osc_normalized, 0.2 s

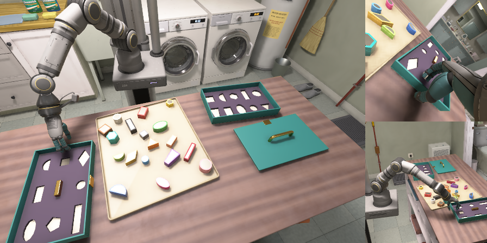R 566 -226 911, 0 0 -100, 100 3 0, 39, tips 12 14 104, 20 65 105, 5 65 105. Base. Camera 1007 114 1478, -63 13 -76, 18 98 2

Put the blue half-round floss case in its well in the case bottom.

[0.090, -0.045, 0.069, 0.001, 0.001, -0.188, 0.01, 0.000, 0.000, 0.000, 0.000, 0.000, 0.000, 0.000, 0.000, 0.000, 0.000, 0.000, 0.000]
